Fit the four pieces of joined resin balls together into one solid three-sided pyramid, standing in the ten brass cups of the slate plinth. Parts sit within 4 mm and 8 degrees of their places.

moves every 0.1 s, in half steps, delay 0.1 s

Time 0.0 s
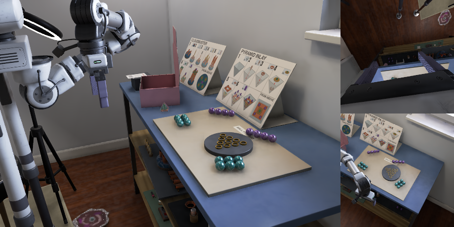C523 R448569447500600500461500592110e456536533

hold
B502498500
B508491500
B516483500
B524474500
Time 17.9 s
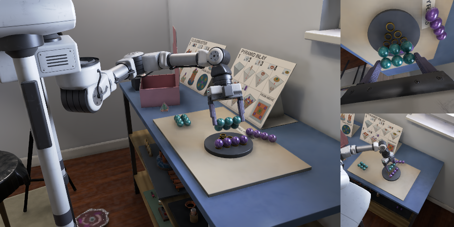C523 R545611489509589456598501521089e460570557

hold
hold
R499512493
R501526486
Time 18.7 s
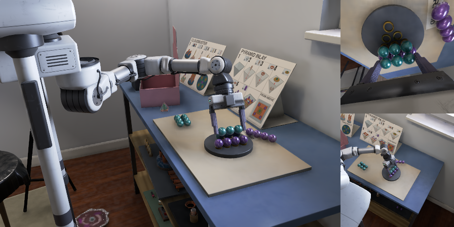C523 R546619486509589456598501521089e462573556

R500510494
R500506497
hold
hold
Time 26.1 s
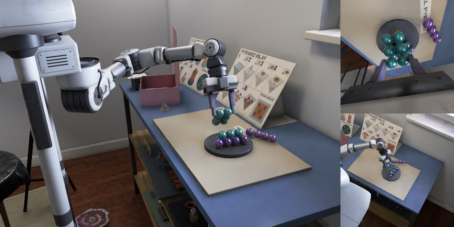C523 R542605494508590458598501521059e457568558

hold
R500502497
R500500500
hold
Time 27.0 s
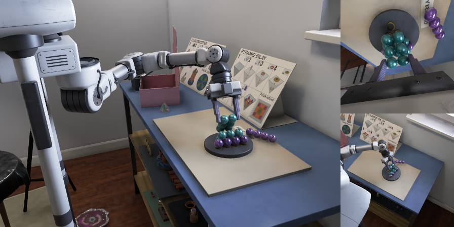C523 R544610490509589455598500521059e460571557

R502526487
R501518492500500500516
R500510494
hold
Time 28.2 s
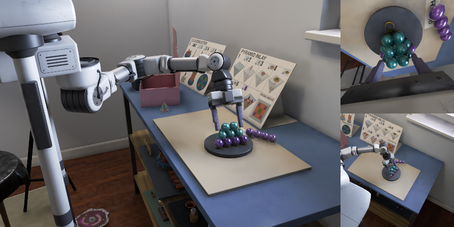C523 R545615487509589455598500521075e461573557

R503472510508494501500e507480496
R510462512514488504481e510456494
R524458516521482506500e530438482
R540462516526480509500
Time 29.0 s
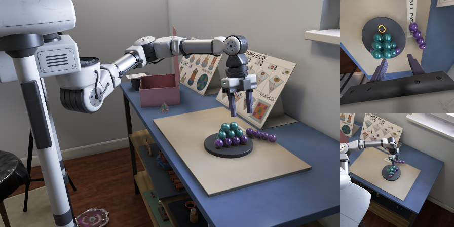C523 R558604492507598483591501542056e474555548

R562516499527478513500
R562520499526478515500
R561524497524478516500
R558526497524478516500
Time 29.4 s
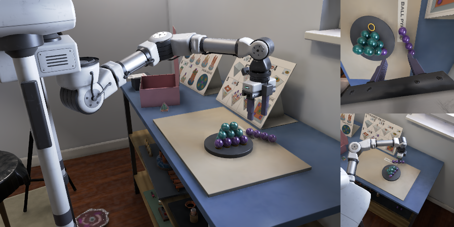C523 R571607492498600502583501556056e490550534

R558530497524476516500
R556534497523478517500
R547536496520480517500
R536536498516484515500
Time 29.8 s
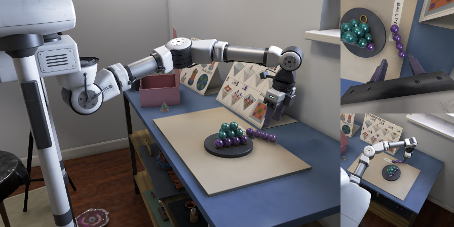C523 R583613491483597516572501569056e506553514

R521528500509490508500
R510520502
R503510503
hold
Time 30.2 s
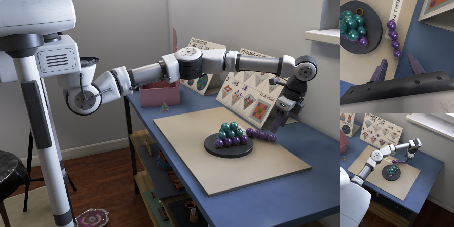C523 R587618491477595520567500574056e513560501

hold
hold
R497512503
R494528505
R491540508
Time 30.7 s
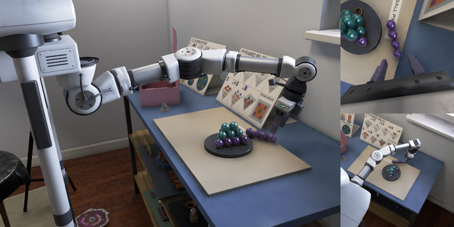C523 R587619491477595520567500574056e513560501

R489542509
R489538509
R492532507500500500460
R495520504500500500460
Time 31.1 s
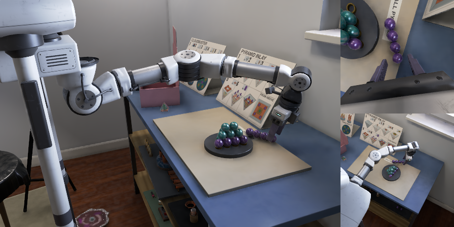C523 R585628493477595521567500574056e512563505

R497510503500500500460
hold
R500502500
R502500499500500500460
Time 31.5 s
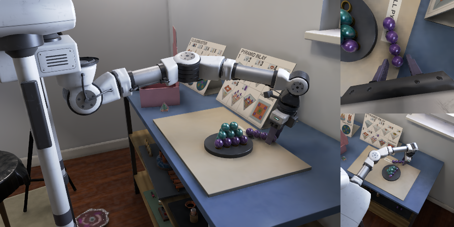C523 R584630494477595521567500574041e511564506

hold
hold
R500500500
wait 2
R500494500
R499486498
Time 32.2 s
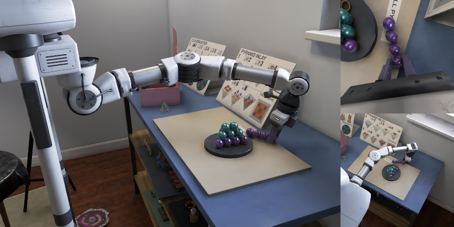C523 R584630494477595521567500574029e511564506

R494472500495506494500
R490462501488510489500
R481452503481514484500
R474450501479518481500
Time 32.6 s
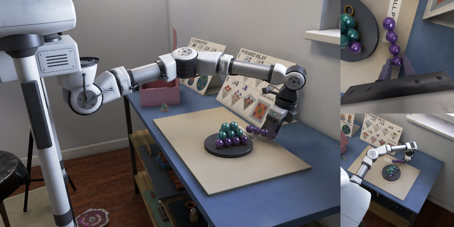C523 R583626494482597518570500571029e508560512

R467450502477520480500
R462454501475520480500
R459458501473520481500
R457460502473520484500
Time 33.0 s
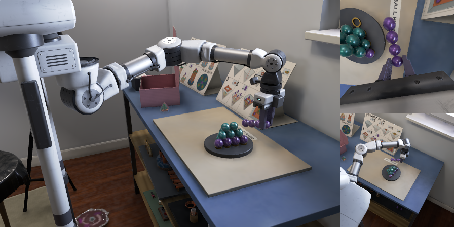C523 R576616494498600503579500561029e496554529

R454462502473520484500e430512568
R452466502471520485500e433524563
R450468503473520487500
R450470503471520488500
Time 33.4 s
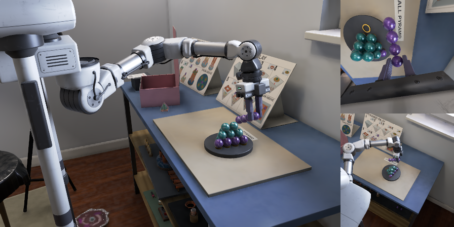C523 R567608494510598483588500548029e481555544

R449472502471520488500
R449474502470520489500
R448476500471520491500
R446478499471520491500
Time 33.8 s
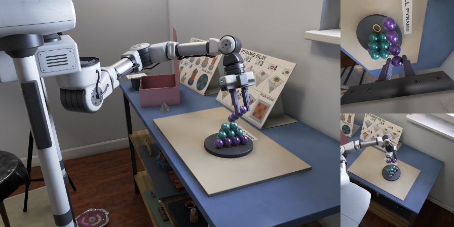C523 R556602494515591462594500535029e467563554

R449484499474518494500
R456492498478516495500
R472500495487510498500
R485506495
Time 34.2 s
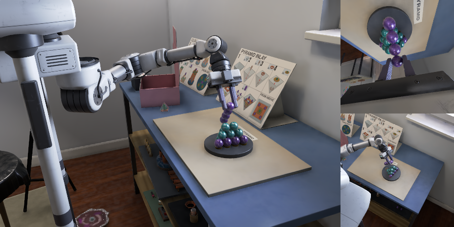C523 R546599494513581443597500522029e456573559

hold
R499502498
hold
hold
R500512494
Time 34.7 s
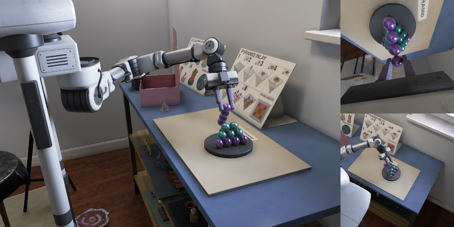C523 R544600493512580442598500521029e455574559

R501526489
R503534485498498501500
R503532485
R502526487500500500500
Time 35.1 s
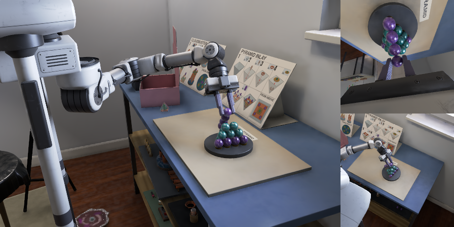C523 R544604491512580441598501521029e455576559

R502518490500500500516e506514498
R500510494500500500500e502514499
hold
R500502500
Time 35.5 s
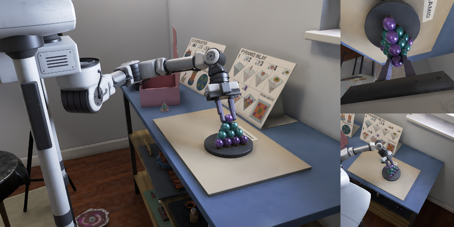C523 R544609489512580441598501521037e456579558

hold
hold
hold
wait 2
R501490504
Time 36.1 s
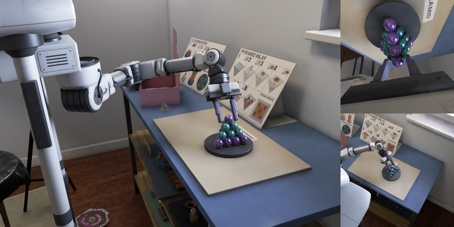C523 R544609489512580441598501521045e456580558

R499476508500500500535
R497454515504500499500
R494434524508500501500
R494414529511500504500
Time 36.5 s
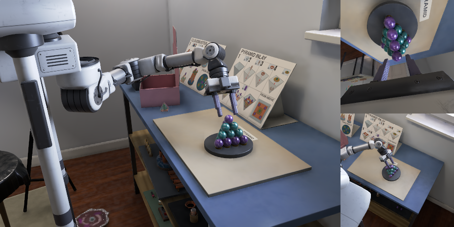C523 R544602491513581443598500522045e456576559

R494408529514500504500
R495428522513500502500
R497456515510500502500
R499480508
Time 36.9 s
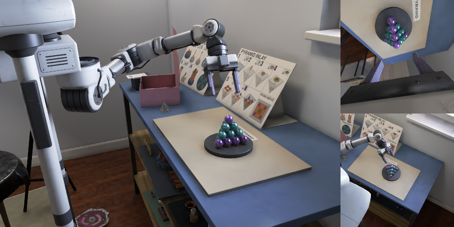C523 R543586497511586450598500522080e456563558

hold
hold
hold
hold
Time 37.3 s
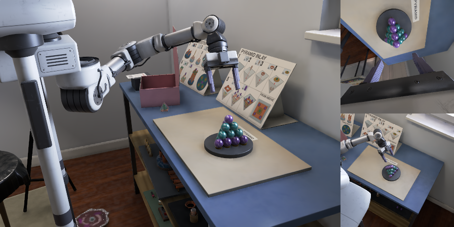C523 R543584497511587451598500522080e456560557

hold
hold
hold
hold
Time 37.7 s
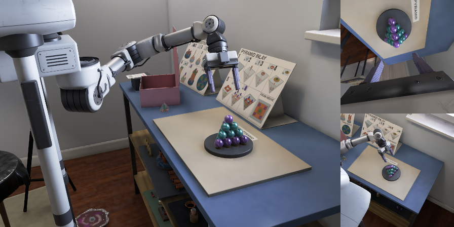C523 R543584497511587451598500522080e456560557

hold
hold
hold
hold
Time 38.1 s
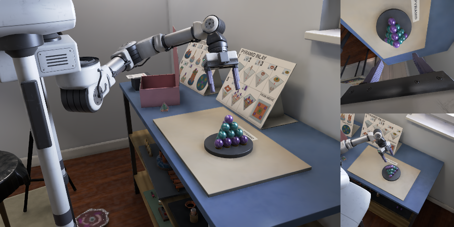C523 R543584497511587451598500522080e456560557

done
